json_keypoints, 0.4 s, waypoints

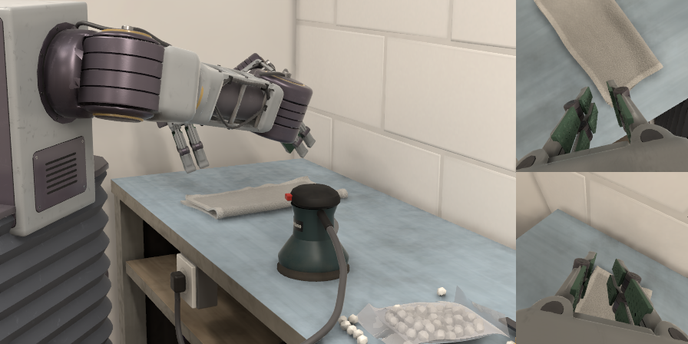R 880 -247 109, 63 -26 -73, -45 -89 -8, 31. L 704 -66 91, 9 -31 -95, -86 -50 8, 28. Camera -965 -812 518, 91 33 -24, 34 -94 0
{"right": {"points": [804.4, -216.7, 196.8, 891.9, -224.9, 111.4, 869.0, -269.7, 107.1]}, "left": {"points": [693.1, -28.9, 204.8, 682.9, -78.0, 93.1, 724.5, -54.0, 89.2]}}

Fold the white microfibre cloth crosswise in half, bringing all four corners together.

{"right": {"points": [739.7, -184.8, 218.8, 803.7, -177.0, 114.5, 800.1, -227.0, 120.8]}, "left": {"points": [699.1, 4.2, 227.1, 688.1, -44.1, 115.2, 730.1, -20.8, 111.4]}}
